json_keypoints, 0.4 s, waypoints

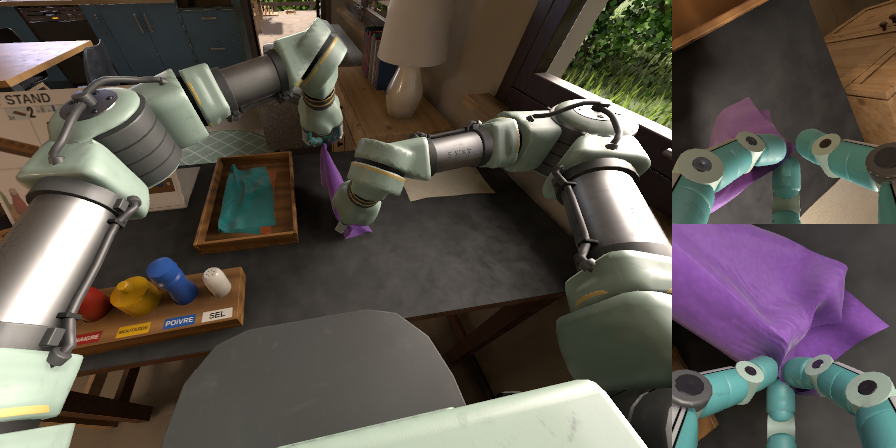R 482 -106 58, 43 9 -90, -83 -35 -43, 4, tips 0 -13 147, 8 3 146, -7 2 146. L 661 -79 166, 52 -8 -85, 85 4 52, 7, tips 0 17 147, 8 -3 146, -8 -3 146. Base. Head -10 48. Camera 104 -15 477, 65 -12 -75, -17 -98 0
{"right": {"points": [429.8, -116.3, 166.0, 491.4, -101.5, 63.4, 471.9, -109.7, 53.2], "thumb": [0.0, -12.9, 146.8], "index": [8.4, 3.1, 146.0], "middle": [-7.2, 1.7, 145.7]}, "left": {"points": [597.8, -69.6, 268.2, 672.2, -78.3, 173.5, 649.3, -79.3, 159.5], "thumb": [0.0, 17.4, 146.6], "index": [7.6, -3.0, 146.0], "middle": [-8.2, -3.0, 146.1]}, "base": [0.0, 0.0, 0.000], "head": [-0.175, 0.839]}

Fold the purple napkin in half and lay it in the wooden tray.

{"right": {"points": [431.0, -96.9, 151.5, 491.4, -82.8, 48.3, 474.6, -89.4, 39.5], "thumb": [0.0, -12.2, 146.6], "index": [4.0, 1.8, 143.9], "middle": [-3.7, 1.9, 144.3]}, "left": {"points": [596.9, -58.0, 262.6, 667.6, -66.6, 165.5, 650.5, -67.4, 155.2], "thumb": [0.0, 17.2, 145.8], "index": [4.4, -2.3, 144.6], "middle": [-4.1, -2.4, 144.3]}, "base": [0.0, 0.1, 0.000], "head": [-0.176, 0.839]}
